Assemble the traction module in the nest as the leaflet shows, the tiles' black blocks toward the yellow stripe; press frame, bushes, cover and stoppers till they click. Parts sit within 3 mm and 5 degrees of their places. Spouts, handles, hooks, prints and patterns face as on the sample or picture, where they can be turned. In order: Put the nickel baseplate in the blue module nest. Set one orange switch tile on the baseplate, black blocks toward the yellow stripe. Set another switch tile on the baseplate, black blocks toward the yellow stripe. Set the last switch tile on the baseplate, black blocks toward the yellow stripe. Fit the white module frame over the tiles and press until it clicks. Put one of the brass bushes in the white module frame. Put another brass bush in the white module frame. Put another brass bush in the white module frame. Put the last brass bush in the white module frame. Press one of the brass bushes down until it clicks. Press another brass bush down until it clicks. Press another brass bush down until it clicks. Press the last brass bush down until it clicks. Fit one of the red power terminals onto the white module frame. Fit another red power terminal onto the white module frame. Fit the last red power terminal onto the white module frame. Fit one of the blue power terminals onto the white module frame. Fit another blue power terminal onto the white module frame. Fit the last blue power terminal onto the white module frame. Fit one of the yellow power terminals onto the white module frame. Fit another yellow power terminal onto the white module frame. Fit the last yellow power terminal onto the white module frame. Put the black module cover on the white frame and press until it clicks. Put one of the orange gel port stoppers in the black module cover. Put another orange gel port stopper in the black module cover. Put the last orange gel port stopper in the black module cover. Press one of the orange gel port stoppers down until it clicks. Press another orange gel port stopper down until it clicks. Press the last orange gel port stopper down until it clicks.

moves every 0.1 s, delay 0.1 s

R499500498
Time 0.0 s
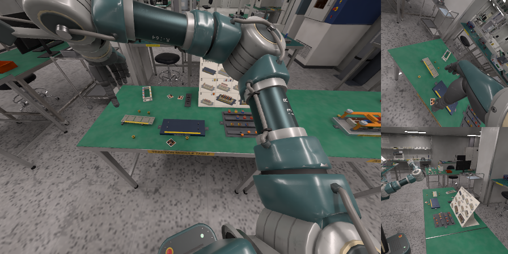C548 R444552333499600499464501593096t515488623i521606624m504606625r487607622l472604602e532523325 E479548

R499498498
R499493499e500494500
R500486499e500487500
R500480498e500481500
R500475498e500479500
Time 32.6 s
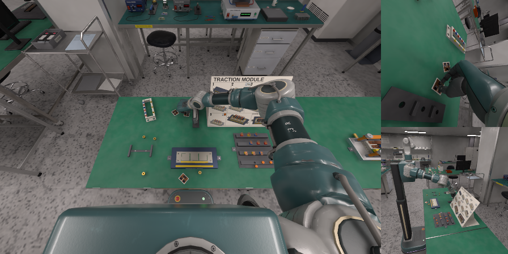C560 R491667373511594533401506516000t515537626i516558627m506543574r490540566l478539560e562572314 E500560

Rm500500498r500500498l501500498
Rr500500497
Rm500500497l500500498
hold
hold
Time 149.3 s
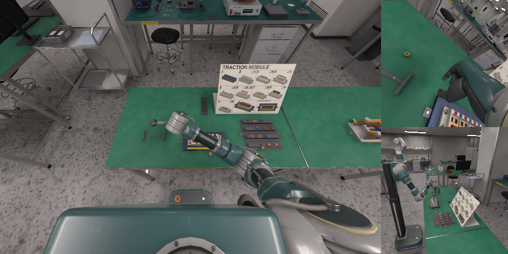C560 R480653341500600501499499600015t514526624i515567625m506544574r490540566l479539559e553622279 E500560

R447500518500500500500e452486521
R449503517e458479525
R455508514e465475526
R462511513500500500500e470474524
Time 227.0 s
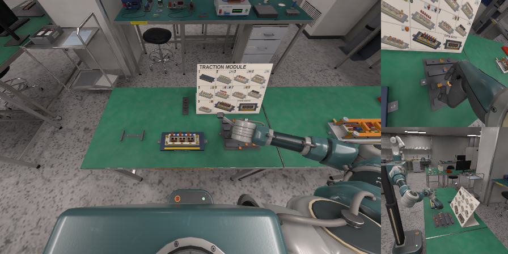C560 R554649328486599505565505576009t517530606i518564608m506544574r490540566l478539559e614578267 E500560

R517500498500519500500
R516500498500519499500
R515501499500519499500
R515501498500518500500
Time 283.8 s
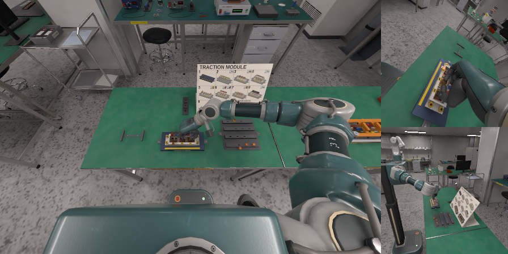C560 R495648318501599486400501499003t518533607i519558608m506544566r490541559l478540554e590574300 E500560

R479513496
R488517498
R496516498
R499508498
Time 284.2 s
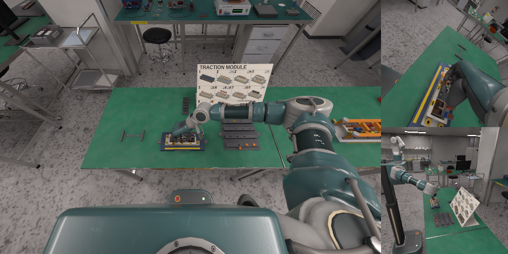C560 R487653316501599486400501499003t518533607i519558608m506544566r490541559l478540554e583577303 E500560

hold
R499500499
hold
hold
hold
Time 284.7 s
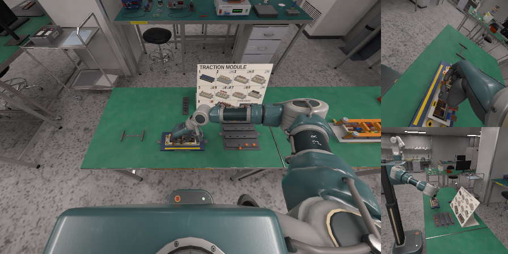C560 R487656316501599486400501499003t518533607i519558608m506544566r490541559l478540554e582578303 E500560

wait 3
R500500500501500499500
R500501500501501498500
R500502500500502498500
R500504500500502498500
R500506499
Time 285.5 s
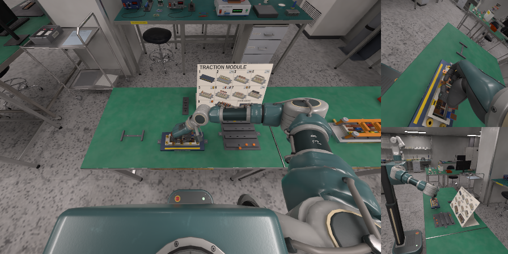C560 R487656317503599487400503501003t518533607i519558608m506544566r490541559l478540554e582578303 E500560

R499507499
R499508499
R499507499
Rt501503498i500497499
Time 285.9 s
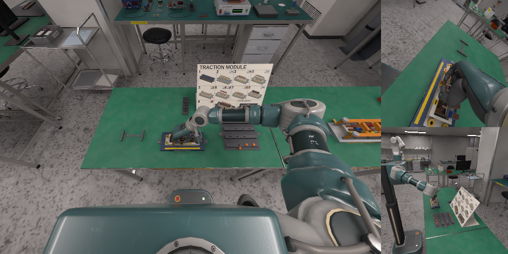C560 R487659317504599487400504502003t518533607i519558608m506544566r490541559l478540554e581580303 E500560

R499501499
hold
hold
Rt500501499i500499499
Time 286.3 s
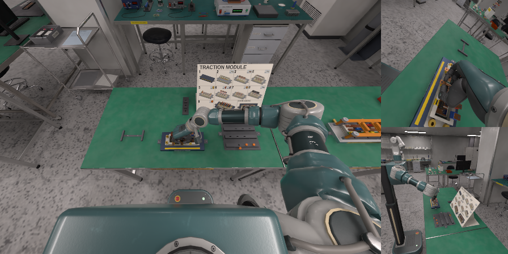C560 R487660317504599487400504501003t518533607i518558608m506544566r490541559l478540554e581580303 E500560

Rt499500500i500499500
Rt500499500i500501500
Rt500498500i500502500
Rt500497500i499504500
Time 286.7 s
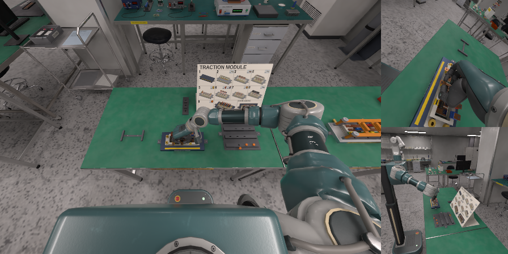C560 R487660317504599487400504501004t518533607i518558608m506544566r490541559l478540554e581580303 E500560

Ri499505500m500499504r500499503l501499502
Rm500499505r500498503l501499504
Rm500500506r500498503
Rm500500504r500500502l500500503
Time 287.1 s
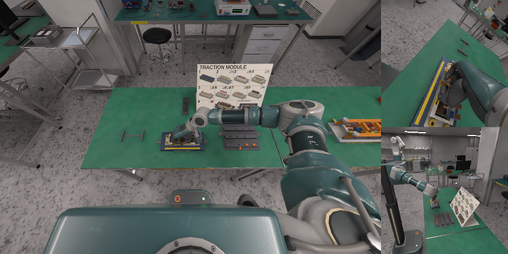C560 R487660317504599487400504502009t518530607i518564608m506543570r490540562l479539556e581580303 E500560

Rr500500502
Rr500500502l500500502
Rm500500501r500500502
hold
R499495499
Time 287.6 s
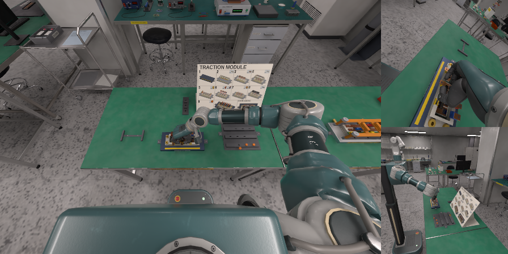C560 R487660317504599487400504502009t518530607i517564608m506543574r490540565l478539560e581580303 E500560

R499486499
R501479500500503500500
R505478502500507500500
R510482504500511500500e515487495
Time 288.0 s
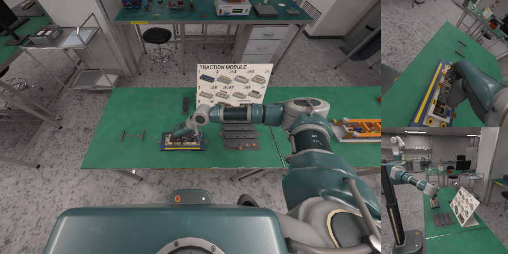C560 R488654317503599487400504504009t518530607i517564608m506543574r490540566l478539560e583578303 E500560

R513488505500514500500e516489493
R514494505500516500500
R514496505500517500500
R514497506500518500500
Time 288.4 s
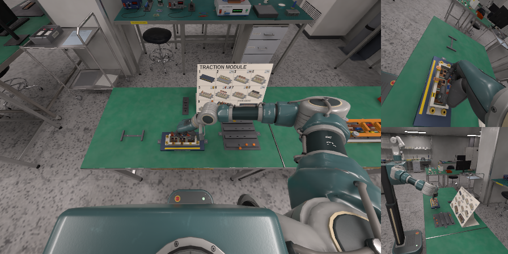C560 R493650319500599486403504524009t518530607i517564608m506543574r490540566l478539560e589573300 E500560

R514498506500518500500
R515498506500518500500
R516498506500518500500
R516499507500519500500
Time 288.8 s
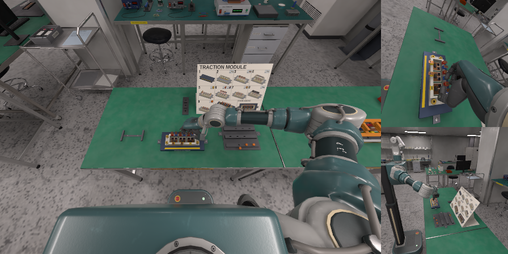C560 R501649323496599487414504551009t518530607i517564608m506543574r490540566l478539560e597574293 E500560

R516500506500519500500
R516500507500520500500
R517499507501520500500e511504485
R517499507501520500500
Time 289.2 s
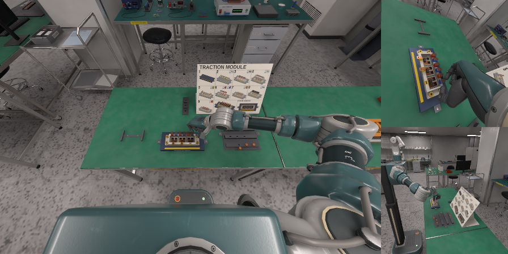C560 R507649326493599488431503573009t518530607i517564608m506543574r490540566l478539560e602577286 E500560

R517500507500520500500
R517500507500520500500
R516500507500520500500
R516500506500520500500
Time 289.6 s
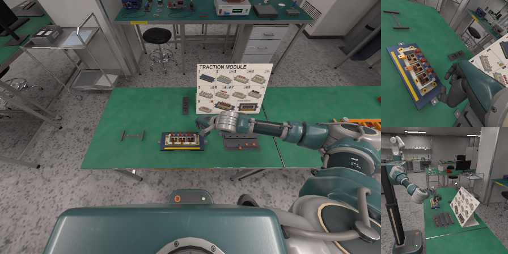C560 R514649329490599491451503587009t518530607i517564608m506543574r490540566l478539560e604579282 E500560

R517500506500520500500
R517500507501520500500
R517500507501520499500
R517500507500520499500e502501496
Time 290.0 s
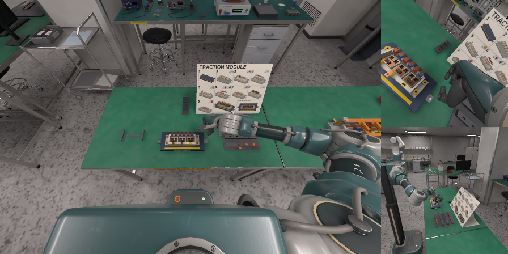C560 R521649332487599494478503597009t518530607i517564608m506543574r490540566l478539560e606581278 E500560

R516499507500520500500
R516499507500520500500
R516500506500520500500
R517500507500520499500
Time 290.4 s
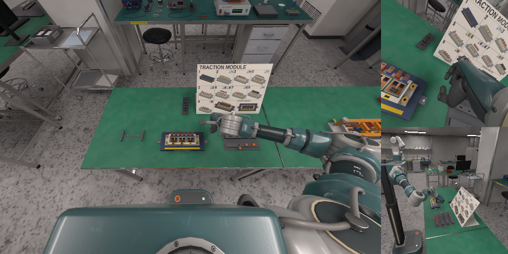C560 R528649336486599498506503600009t518530607i517564608m506543574r490540566l478539560e606583276 E500560

R517500507500520499500
R517499507501520499500
R516500506501520500500
R516500506500520500500e498501503
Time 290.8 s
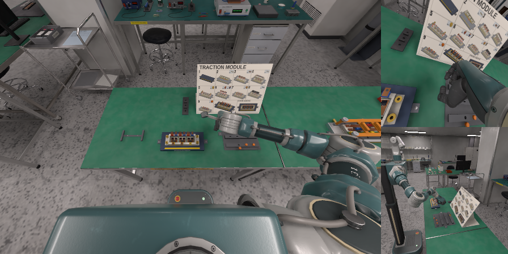C560 R537649339487599503537502593009t518530607i517564608m506543574r490540566l478539560e605585276 E500560

R516499507500520500500
R516499508500520499500
R517500507500520499500
R517500507500519499500
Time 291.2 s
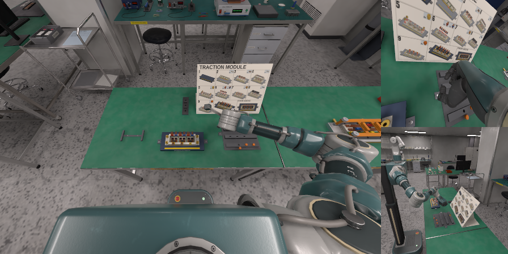C560 R543649342488599506559502580009t518530607i517564608m506543574r490540566l478539560e604586277 E500560

R516499507500519500500
R515499507500520500500
R516500506500520499500
R515501506501519499500e494502506
